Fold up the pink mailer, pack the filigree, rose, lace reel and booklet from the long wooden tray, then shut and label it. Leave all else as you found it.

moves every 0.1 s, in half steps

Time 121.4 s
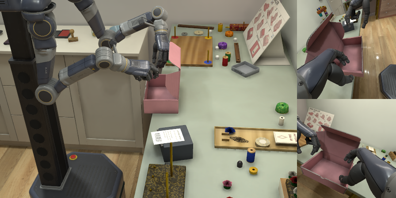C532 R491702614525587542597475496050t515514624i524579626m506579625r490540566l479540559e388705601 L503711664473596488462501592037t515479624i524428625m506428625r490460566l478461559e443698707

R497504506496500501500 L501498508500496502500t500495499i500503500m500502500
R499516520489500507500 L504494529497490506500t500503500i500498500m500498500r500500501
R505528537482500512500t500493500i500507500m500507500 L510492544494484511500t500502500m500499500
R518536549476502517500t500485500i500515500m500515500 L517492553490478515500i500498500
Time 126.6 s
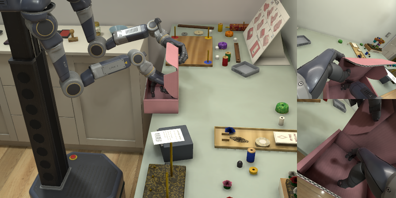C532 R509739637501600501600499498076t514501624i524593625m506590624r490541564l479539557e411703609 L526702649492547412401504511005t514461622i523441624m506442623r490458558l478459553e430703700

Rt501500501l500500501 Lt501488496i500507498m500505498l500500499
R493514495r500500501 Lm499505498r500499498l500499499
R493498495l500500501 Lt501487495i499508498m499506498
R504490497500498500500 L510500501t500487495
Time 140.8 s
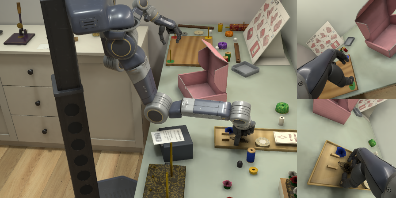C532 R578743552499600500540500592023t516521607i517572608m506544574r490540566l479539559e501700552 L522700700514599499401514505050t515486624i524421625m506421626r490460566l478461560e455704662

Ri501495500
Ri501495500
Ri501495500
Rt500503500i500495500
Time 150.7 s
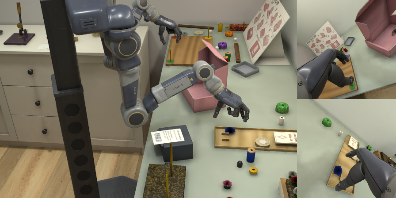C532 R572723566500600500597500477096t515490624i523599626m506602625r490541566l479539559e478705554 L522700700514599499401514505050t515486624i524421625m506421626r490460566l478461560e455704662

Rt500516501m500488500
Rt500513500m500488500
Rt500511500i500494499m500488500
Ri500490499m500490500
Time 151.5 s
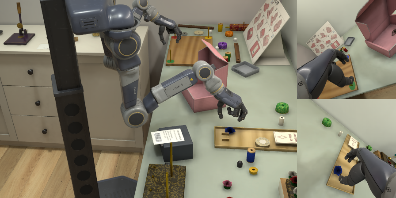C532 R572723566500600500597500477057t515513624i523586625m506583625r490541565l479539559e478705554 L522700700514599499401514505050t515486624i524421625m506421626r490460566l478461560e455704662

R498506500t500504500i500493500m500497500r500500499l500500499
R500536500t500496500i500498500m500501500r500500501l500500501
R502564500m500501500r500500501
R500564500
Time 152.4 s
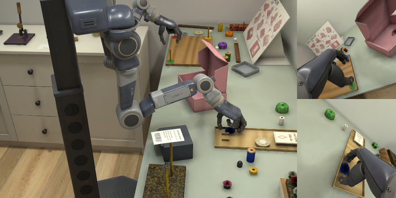C532 R573737566500600500597500477056t515511624i523583625m506582625r490540566l478539559e473706552 L522700700514599499401514505050t515486624i524421625m506421626r490460566l478461560e455704662

Rt500513500i500488500m500488500
Ri500488500
Rt500511500i500488500m500489500
Rt500501500i500499500m500499500
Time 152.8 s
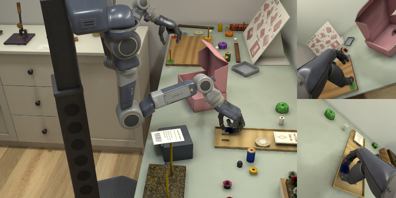C532 R573737566500600500597500477032t515523624i523570625m506571625r490540566l478539559e473706552 L522700700514599499401514505050t515486624i524421625m506421626r490460566l478461560e455704662

Rt500505499i500498499m500497499r500500497l501501498
Rt500506499i500497499m500497499
Rr500500497l501500497
Rr500500497l500500498
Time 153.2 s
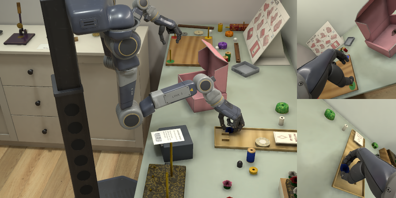C532 R573737566500600500597500477026t515527624i524568625m506568625r490540563l479540557e473706552 L522700700514599499401514505050t515486624i524421625m506421626r490460566l478461560e455704662

Rt500504499m500497499r500500497l500500498
Rt500504499i500498500r500500497l500500498
R498494500m500497500r500500497l500501498
R498466500r500501498l500501498
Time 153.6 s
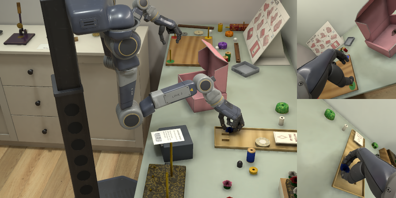C532 R573737566500600500597500477023t515529623i524567625m506567624r490540560l479540555e473706552 L522700700514599499401514505050t515486624i524421625m506421626r490460566l478461560e455704662

R496434499500498500500t500503500i500498500r500501498l500501498
R490410499500488498500t500503500m500497499l500501498
R480402501501478496500t500503500i500498500r500501499
R459418523501472496500
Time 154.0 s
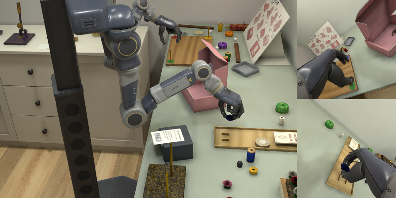C532 R571719566502600500599498486020t516530624i524565625m506566625r490541558l478541552e477705554 L522700700514599499401514505050t515486624i524421625m506421626r490460566l478461560e455704662

R444446541500470498500t500502500m500498500l500500501
R460472531500480498500t499500500r499500501l501499502
Rr500500503l501499503
R498500502r500500503
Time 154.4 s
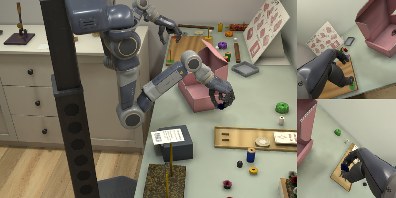C532 R563712572504600501600496500021t515529624i524564625m506566625r490541559l479541554e474706552 L522700700514599499401514505050t515486624i524421625m506421626r490460566l478461560e455704662

R500502500502500502500t499500500i500501500r500500503l500499503
Rr500499503
Rm500499500l500499502
R494498503500498500500r500500502
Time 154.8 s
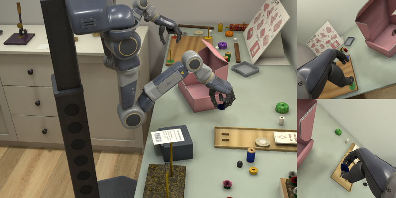C532 R563712572502600501600498500022t515528624i524565625m506566625r490540563l478540557e474705553 L522700700514599500401514505050t515486624i524421625m506421626r490460566l478461560e455704662

R467496534500486498500l501500501
R441494567501474496500t501500500r500500501
R434496584501470496500r500500501l500500501
R439498593501470496500
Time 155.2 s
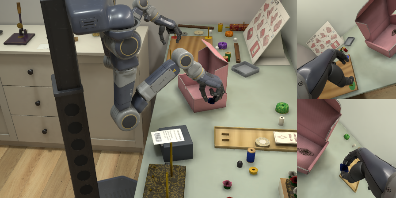C532 R553711584504600502599495516023t515528624i524565625m506566626r490541564l479539558e469705549 L522700700514599500401514505050t515486624i524421625m506421626r490460566l478461560e455704662

R449500598503470496500
R456502599503470496500
R466504602503470496500
R472506603503470496500
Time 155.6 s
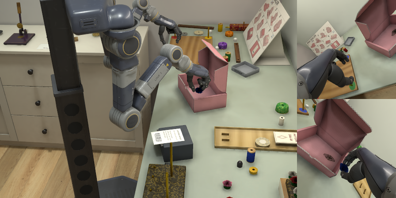C532 R544712607507600504592492538023t516527624i524565625m506566626r490541565l478539558e470705549 L522700700514599499401514505050t515486624i524421625m506421626r490460566l478461560e455704662

R484508605503470496500
R494510606503468496500
R500512607503468496500r500500501
R504518603501472496500e538494547
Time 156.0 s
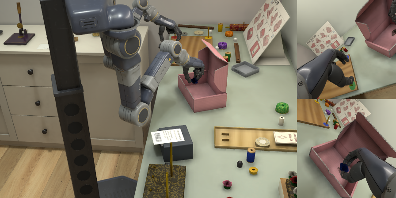C532 R542714631508599507580489558023t516527624i524565625m506566626r490541565l478539558e479705556 L522700701514599500401514505050t515486624i524421625m506421626r490460566l478461560e455704662

R516538589501478496500
R527560570502486498500
R528576544
R523580523502498498500
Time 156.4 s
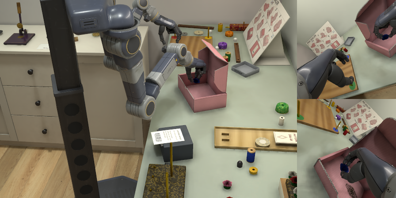C532 R547726647508599507573489567023t516527624i524565625m506566626r490541565l478539558e484704563 L522700701514599499401514505050t515486624i524421625m506421626r490460566l478461560e455704662

R515566510
R508546503
R502524498t499498500i500503501m500502500l501500501
Rt499494500i500507501m500506500
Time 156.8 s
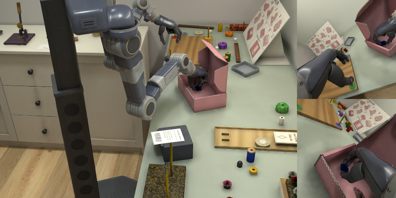C532 R549737649509599508573488568024t516527624i524565625m506566626r490541565l479539559e484704562 L522700701514599499401514505050t515486624i524421625m506421626r490460566l478461560e455704662

Rt499492500i500510500m500509499l500500501
Rt500493500
Ri500504500
Rm500502500
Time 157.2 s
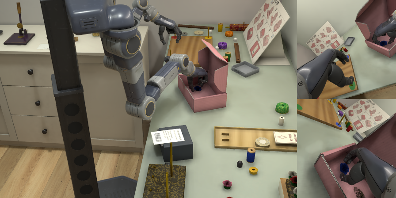C532 R549737649509599508573488568041t515519624i524575625m506575625r490541566l478539560e484704562 L522700701514599499401514505050t515486624i524421625m506421626r490460566l478461560e455704662

hold
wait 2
R495468491
R490434483
R477414473
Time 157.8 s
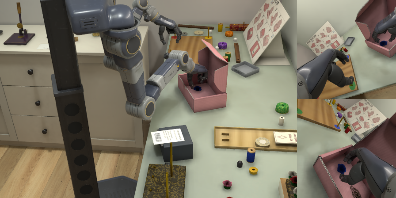C532 R549730647509599508573487568042t515519624i524575626m506576625r490541566l478539560e484704562 L522700701514599499401514505050t515486624i524421625m506421626r490460566l478461560e455704662

R465414459t500496500i500504500m500504500
R466432435500504502500t500489500i500511500m500510500
R474456410499510504500
R482470395497512504500
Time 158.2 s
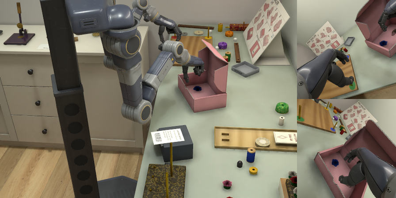C532 R542716634509599508575488565058t515510624i524584626m506583625r490541566l478539560e479705556 L522700701514599499401514505050t515486624i524421625m506421626r490460566l478461560e455704662

R487478389497512504500 L498498498
R499484389497512504500
R511488390497512504500
R523494392497512504500
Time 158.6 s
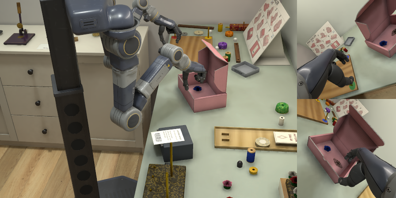C532 R542712610507600506581491558063t515508624i524586626m506585625r490541566l478539560e469705548 L522700701514599499401514505050t515486624i524421625m506421626r490460566l478461560e455704662

R532496395497512504500
R540498398497512504500
R548498399498512502500
R559500407498512502500
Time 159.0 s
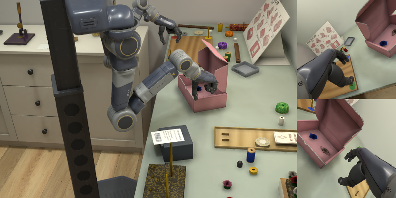C532 R550711588505600505586493550063t515508624i524586626m506585625r490541566l478539560e467705549 L522700701514599499401514505050t515486624i524421625m506421626r490460566l478461560e455704662

R570500417498512502500
R577502424497512504500
R582502428497512504500
R584500431498514502500
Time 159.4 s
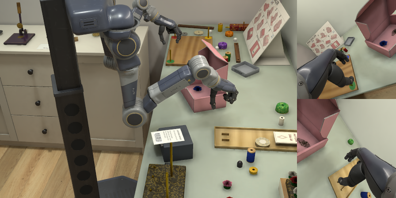C532 R567712571503600503590496543063t515508624i524586626m506585625r490541566l478539560e480705555 L522700701514599499401514505050t515486624i524421625m506421626r490460566l478461560e455704662

R582500430498514502500
R582502430496512501500
R584502431496512501500
R584504431498512502500
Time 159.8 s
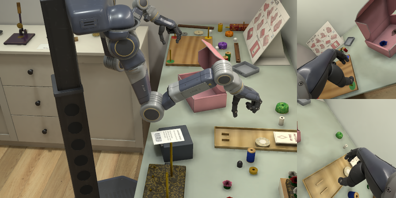C532 R586712555501600501594499534063t515508624i524586626m506585625r490541566l478539560e498701557 L522700700514599500401514505050t515486624i524421625m506421626r490460566l478461560e455704662

R579512434498512500500
R557546451498510500500
R532572470
R512554487
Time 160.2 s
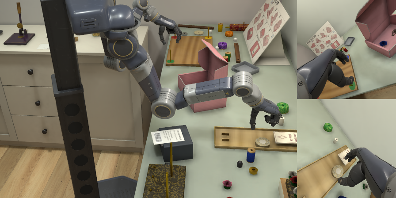C532 R599721544499600500596501528063t515508624i524586626m506585625r490541566l478539560e507697555 L522700700514599500401514505050t515486624i524421625m506421626r490460566l478461560e455704662

R500520498
R498502502
hold
hold
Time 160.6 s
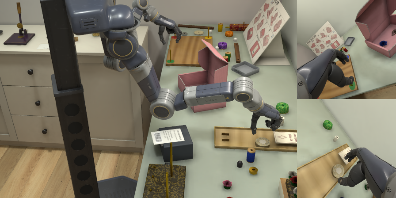C532 R599724544500600500596500528063t515508624i524586626m506585625r490541566l478539560e506698555 L522700700514599500401514505050t515486624i524421625m506421626r490460566l478461560e455704662

hold
R498536500
R498568500
R498566500
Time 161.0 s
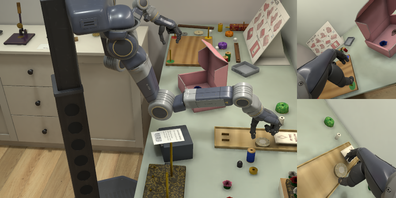C532 R599732544500600500596500528063t515508624i524586626m506585625r490541566l478539560e504699555 L522700700514599500401514505050t515486624i524421625m506421626r490460566l478461560e455704662

R498544500
R498522500
hold
hold
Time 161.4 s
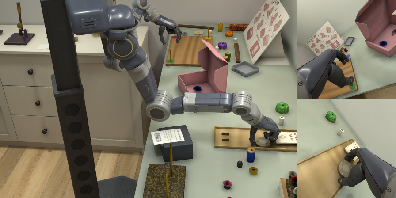C532 R599738544500600500596500528063t515508624i524586626m506585625r490541566l478539560e502699555 L522700700514599500401514505050t515486624i524421625m506421626r490460566l478461560e455704662

Rt500506500i500496500m500496500
Rt500514500i500489500m500488500
Rt500513500i500489500
Rt500501500i500501500m500501500
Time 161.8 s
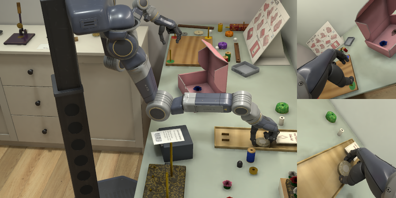C532 R599738544500600500596500528050t515514625i524578626m507580626r490541566l478539560e502699555 L522700700514599500401514505050t515486624i524421625m506421626r490460566l478461560e455704662

Rt500504499i500502499m500500499l501500499
Rt500509499i499500500m500497499r500500497l501500497
Rt500510499i499496500m500494499
hold
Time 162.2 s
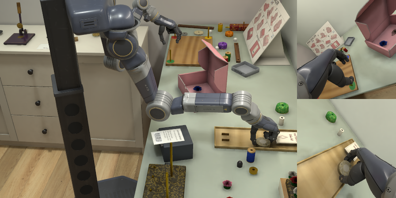C532 R599738544500600500596500528050t515516624i523580626m507581625r490541563l479539557e502699555 L522700700514599500401514505050t515486624i524421625m506421626r490460566l478461560e455704662

Rt500511499i500494499m500491499r500500497l500500498
Rl501500498
Rr500500497l501501498
R498492500r500500497l500501498
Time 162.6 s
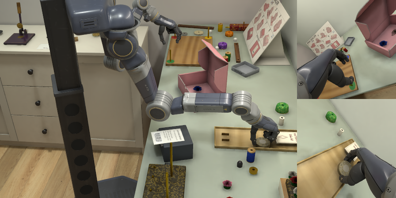C532 R599738544500600500596500528049t515515625i524578625m507580625r491540561l479539555e502699555 L522700700514599500401514505050t515486624i524421625m506421626r490460566l478461560e455704662

R498466500
R496434499r499501497l500500498e517492508
R490408499500496500500
R481400504500490500500l500501498
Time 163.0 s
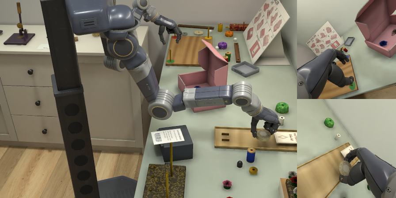C532 R599725544500600500596500529049t515515625i524578625m507580625r490541557l479540553e505698556 L522700700514599500401514505050t515486624i524421625m506421626r490460566l478461560e455704662

R459418521500488500500
R442444539500486500500r500501499
R455472532
hold
